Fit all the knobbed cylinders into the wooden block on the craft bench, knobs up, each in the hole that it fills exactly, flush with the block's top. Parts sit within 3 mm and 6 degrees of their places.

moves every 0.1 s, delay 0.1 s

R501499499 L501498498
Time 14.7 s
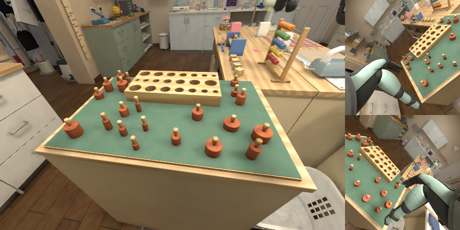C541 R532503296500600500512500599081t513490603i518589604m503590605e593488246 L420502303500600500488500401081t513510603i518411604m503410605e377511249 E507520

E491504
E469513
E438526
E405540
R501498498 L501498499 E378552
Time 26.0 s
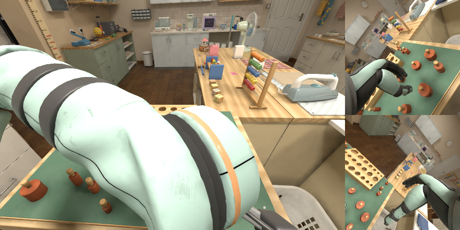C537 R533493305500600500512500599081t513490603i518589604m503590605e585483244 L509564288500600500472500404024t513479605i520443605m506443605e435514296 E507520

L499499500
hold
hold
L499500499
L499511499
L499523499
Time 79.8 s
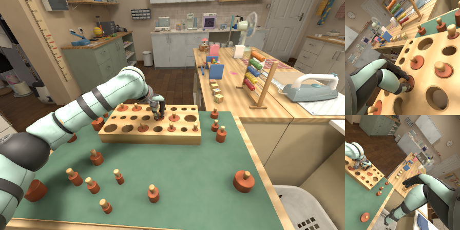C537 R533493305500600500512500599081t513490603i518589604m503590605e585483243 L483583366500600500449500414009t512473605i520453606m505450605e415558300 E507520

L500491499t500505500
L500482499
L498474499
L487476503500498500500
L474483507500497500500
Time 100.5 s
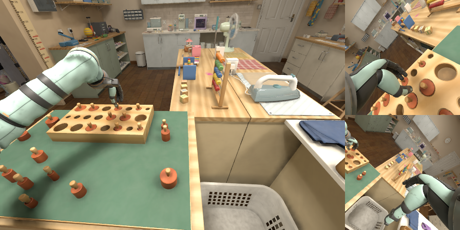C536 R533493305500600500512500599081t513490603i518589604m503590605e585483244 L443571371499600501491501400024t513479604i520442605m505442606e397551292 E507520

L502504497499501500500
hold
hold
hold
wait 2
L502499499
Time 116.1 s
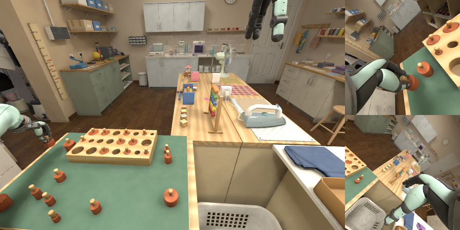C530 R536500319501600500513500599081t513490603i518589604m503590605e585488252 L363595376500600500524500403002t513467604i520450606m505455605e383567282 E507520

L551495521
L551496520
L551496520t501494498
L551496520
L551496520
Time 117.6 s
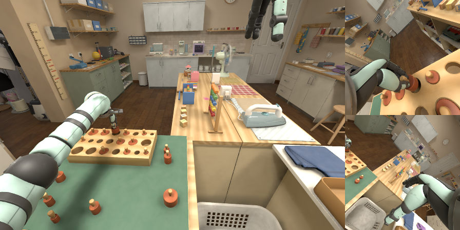C530 R536500319500600500513500599081t513490603i518589604m503590605e585487252 L423600401500600500523500403002t513467604i520451606m505455605e416568305 E507520

hold
hold
L501501498
L500505498
L500508498
L500510498
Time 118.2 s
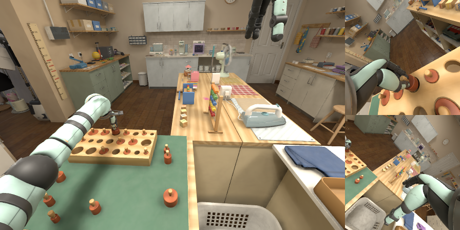C530 R536500319500600500513500599081t513490603i518589604m503590605e585487252 L422603401500600500523500403002t513467604i520451606m505455605e416569305 E507520

L500512497
L500512497
L500507498
hold
hold
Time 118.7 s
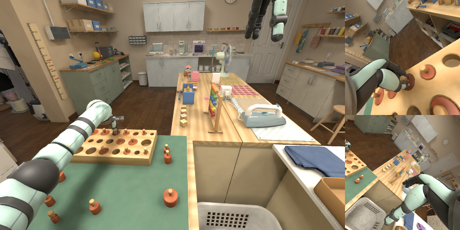C530 R536500319500600500513500599081t513490603i518589604m503590605e585487252 L422608401500600500523500403002t513467604i520451606m505455605e416571305 E507520

hold
hold
L500498498
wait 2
Lt500497499i500502499m500501500
Lt499500500i500501500m500501500
L500498498500499500500t500501500i500499500m500499500
Lt500502500i500498500m500498500
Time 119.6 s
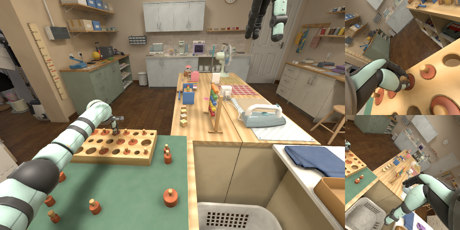C530 R536500319500600500513500599081t513490603i518589604m503590605e585487252 L422608401500600500524500403003t513468605i520450606m505455605e416571305 E507520

Lt500502500i500497500m500497500
L501497498500499501500t500503500i499497500m500497500
L501495498t500509500i500491500m500490500
L501491498t500509500i500493500m500490500
L500481498i500496500
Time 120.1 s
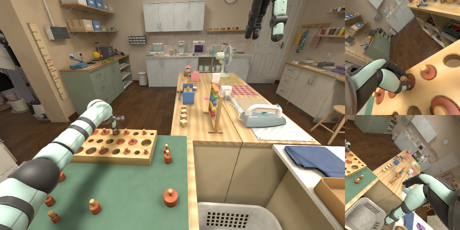C530 R536500319500600500513500599081t513490603i518589604m503590605e585487252 L422608401500600500525500403016t513474605i520444606m505447605e416571305 E507520

L498474497
L489476494i500501500
L477481491
L464489487
L454495484
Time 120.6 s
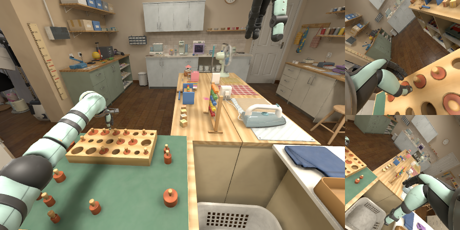C530 R536500319500600500512500599081t513490603i518589604m503590605e585487252 L412597398499600500525500403024t513479605i520442606m505442605e409568303 E507520

L450498484
L450499484500501500500
L451500483
L453501484
L457501485500500500500
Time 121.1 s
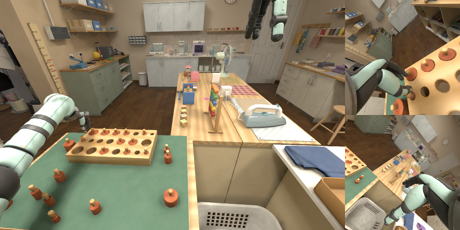C530 R536500319500600500512500599081t513490603i518589604m503590605e585487252 L385598390500600500524500403024t513479605i520442606m505442605e396568295 E507520

L463502487
L471504489
L477505491
L486506494500501500500
L494506496
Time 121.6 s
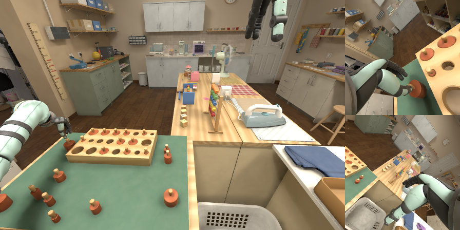C530 R536500319501600500512500599081t513490603i518589604m503590605e585487252 L369601385500600500524500403024t513479605i520442606m505442605e393567292 E507520

L499503497
L501500498
hold
hold
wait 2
L502497499
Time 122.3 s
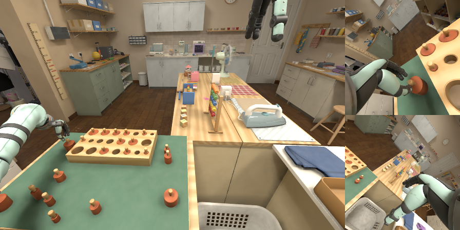C530 R536500319501600500513500599081t513490603i518589604m503590605e585487252 L368603385500600500523500403024t513479605i520442606m505442605e393568292 E507520

hold
hold
L502498498
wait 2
L501508498t500494500i500507500m500505500
L501518497
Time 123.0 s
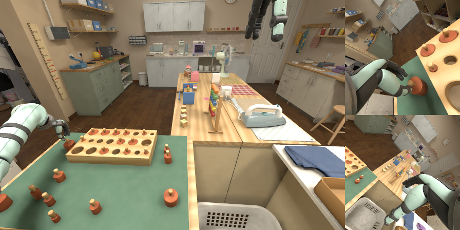C530 R536500319500600500513500599081t513490603i518589604m503590605e585487252 L369604385500600500523500403022t513478605i520444606m505443605e393568292 E507520

L501517497i500508499m500505500
L500510498t500495500i500508499m500505500
Lt500495500m500505500
Lt500495500i500505500m500505500
Li499500500m500505500
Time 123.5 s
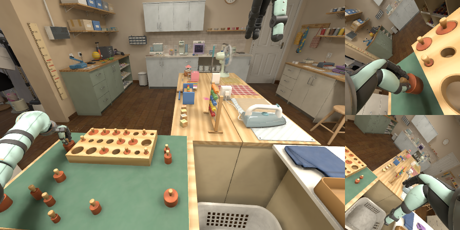C530 R536500319501600500513500599081t513490603i518589604m503590605e585487252 L368610385500600500523500403006t513471605i520453606m505451605e393571292 E507520

L502496498t500500499m500505500
L503484497t500496499i499503499m500501499
L505470495t501493498i500505499m500501499e493489497
L515463488t500493498m500500499
L526463480m500502499
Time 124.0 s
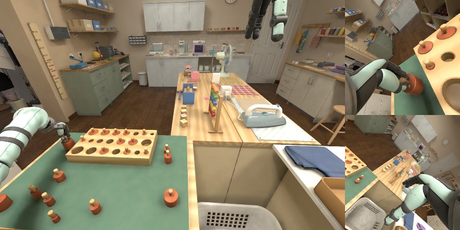C530 R536500319501600500513500599081t513490603i518589604m503590605e585487252 L370602384500600500523500403003t513469605i520454606m505453606e389568288 E507520

L531474476
L533486476m500503498
L530495478
L524500482t501494499
L515505489
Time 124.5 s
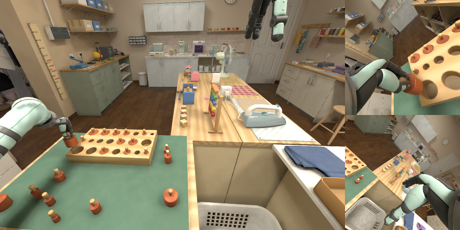C530 R536500319500600500513500599081t513490603i518589604m503590605e585487252 L387594372499600500523501403003t512469604i521455606m506453605e380569278 E507520

L508506494
L504504497
hold
Lt502495499
hold
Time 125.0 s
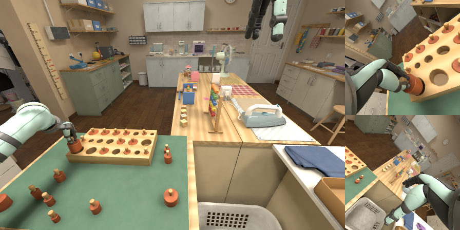C530 R536500319501600500513500599081t513490603i518589604m503590605e585487252 L389596370500600500523500403002t512469605i521455606m506453605e379570277 E507520

Lt502495498
L502499499
L502501500
L502501499
L501502499
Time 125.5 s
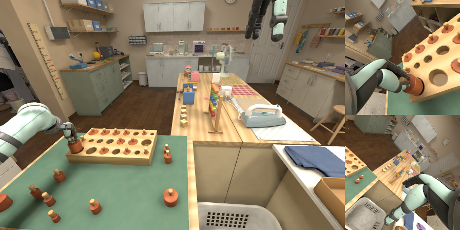C530 R536500319500600500513500599081t513490603i518589604m503590605e585487252 L389597371500600500523500403003t513469604i521455606m506453605e380571277 E507520

L501508499
L501515498
L500520498
L500522498
L500513498
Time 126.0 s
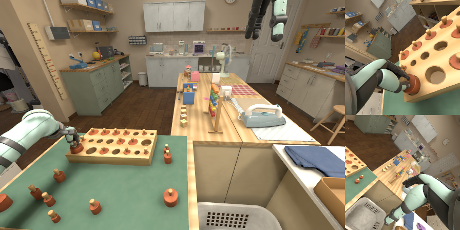C530 R536500319500600500512500599081t513490603i518589604m503590605e585487252 L389606371500600500523500403002t513469604i521455606m506453605e380575276 E507520

L501503498
hold
Lt500496499m500502500
Lt500497499i499502499
Lt500499500i500501500m500501500
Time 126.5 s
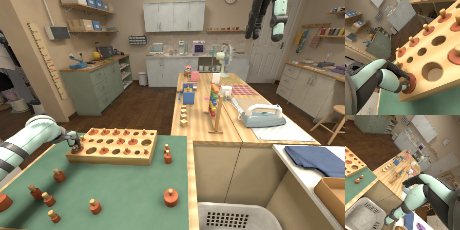C530 R536500319501600500513500599081t513490603i518589604m503590605e585487252 L389608371500600500523500403003t513469604i521455606m506452605e380576276 E507520

Lt500501500i500499500m500500499
Lt500501500i500499500m500499499
L501497499500501500500t500502500i500498500m500498500
Lt500503500i500497500m500497500
L501497499t500506500i500492500m500494500
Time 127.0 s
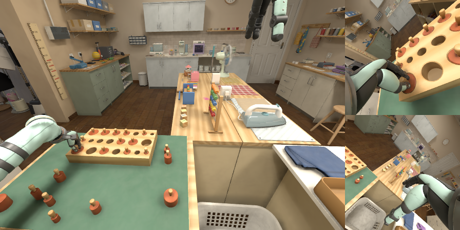C530 R536500319500600500513500599081t513490603i518589604m503590605e585487252 L389608371500600500522500402007t513471605i521453606m506450605e380576276 E507520

L501495498t500508500i499489500m500491500
L501491498500501500500t500506500i499492500
L501482499m500497500
L499474497
L495475489500501501500
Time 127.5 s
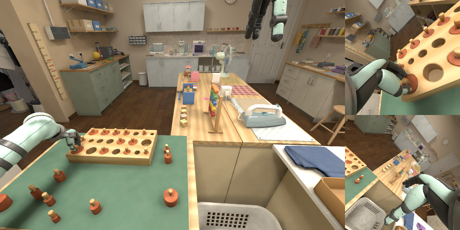C530 R536500319501600500513500599081t513490603i518589604m503590605e585487252 L389603371500600500521500402024t513478605i520442606m506442605e379573276 E507520

L489481480500503500500
L480489469500504500500
L474494459500505500500
L472497455500505500500
L472499456499505499500e484488457
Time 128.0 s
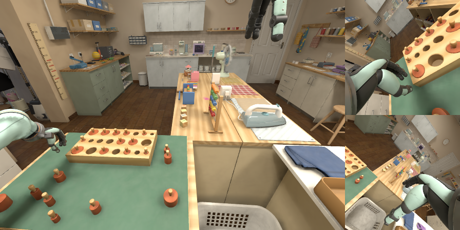C530 R536500319500600500512500599081t513490603i518589604m503590605e585487252 L378597353500600501514501401024t513479605i520442606m506442605e369564257 E507520

L473500456499506499500e488497457
L473501456499506500500e492508460
L473502457499505500500
L473501458499505500500
L475503461499505501500
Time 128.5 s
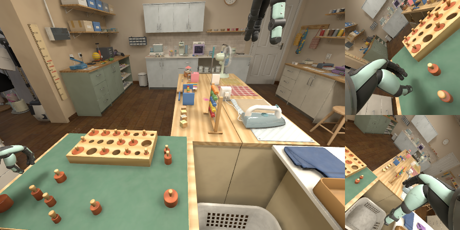C530 R536501320500600500513500599081t513490603i518589604m503590605e585488253 L364598333501600501504501400024t513479605i520442606m506442605e365569236 E507520

L479503466499504501500
L483504473499503500500
L487506479499502500500
L492507486
L497507492
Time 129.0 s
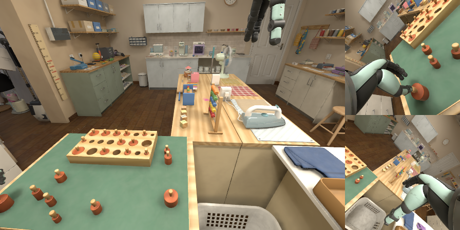C530 R536501320500600500513500599081t513490603i518589604m503590605e585488253 L354602318500600500498500400024t513479605i520442606m506442605e366575226 E507520

L500504496500501500500
hold
hold
hold
L500498499
Le502509504
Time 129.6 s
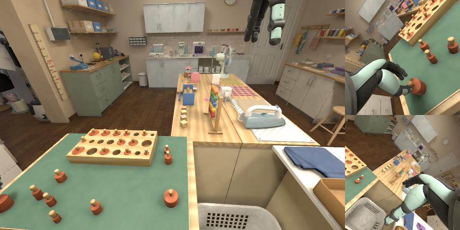C530 R536501320500600500513500599081t513490603i518589604m503590605e585488253 L354603317500600500497500400024t513479605i520442606m506442605e366576225 E507520

Le505521509
Le508527512
Le509526514
Le507518511
hold
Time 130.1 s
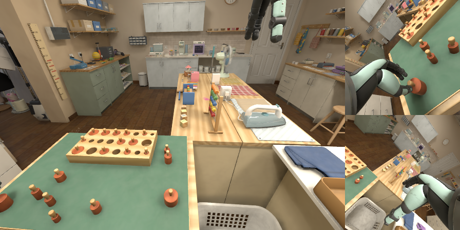C530 R536500320501600500513500599081t513490603i518589604m503590605e585488253 L354603317500600500497500400024t513479605i520442606m506442605e370587230 E507520

hold
hold
L500509499t500494500i500506500m500505500
L500519499i500507500
L500517499t500494500i500507499m500505500
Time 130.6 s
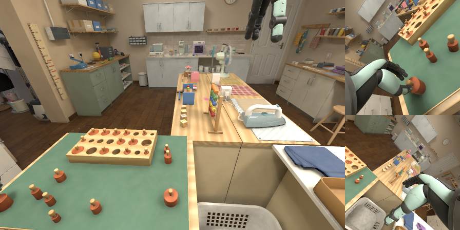C530 R536500320500600500513500599081t513490603i518589604m503590605e585488253 L353607317500600500497500400016t513475605i520447606m506445605e371590230 E507520

L500510499t500495500i500508499m500505500
L501504498t500495500m500505500
Lt500495500i500505500m500506500
L501498499t500495500i500505500m500506500
L501496500t500498499i500501499m500501499
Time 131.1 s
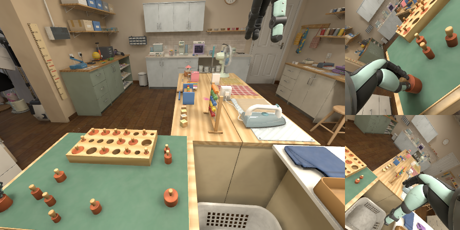C530 R536500320500600500513500599081t513490603i518589604m503590605e585488253 L353610317500600500497500400004t513470605i521454606m506452606e372592229 E507520

L503485502t500494497i499502498m499502498
L507473506t501493497
L518470516i499503499m500503499e493483516
L529472527t500495499e494483525
L535478534e496483530
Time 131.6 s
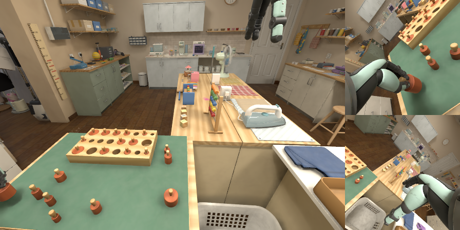C530 R536500320501600500513500599081t513490603i518589604m503590605e585488253 L361599325500600500497500400002t513468604i520455605m505452605e369584236 E507520

L538485536e499485532
L539489537e502487535
L538490537
L539490537
L539491537
